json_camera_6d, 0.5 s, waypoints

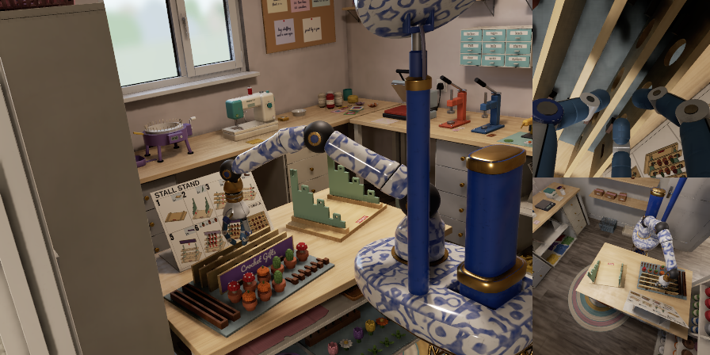R -90 214 1695, 10 94 33, -69 -18 71, 26, tips 0 -21 147, 18 10 147, -18 11 147. Base. Camera 1661, -10 -94 -33
{"arm": {"position": [-0.090, 0.214, 1.695], "rotation": [-0.720, 0.298, -0.626, -0.686, -0.175, 0.706], "gripper": 0.026, "thumb": [0.000, -0.021, 0.147], "index": [0.018, 0.010, 0.147], "middle": [-0.018, 0.011, 0.147]}, "base": [0.000, 0.000, 0.000]}

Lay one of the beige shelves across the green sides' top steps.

{"arm": {"position": [-0.092, 0.239, 1.704], "rotation": [-0.714, 0.298, -0.633, -0.693, -0.177, 0.699], "gripper": 0.016, "thumb": [0.000, -0.015, 0.147], "index": [0.012, 0.007, 0.147], "middle": [-0.014, 0.008, 0.147]}, "base": [0.000, 0.000, 0.000]}
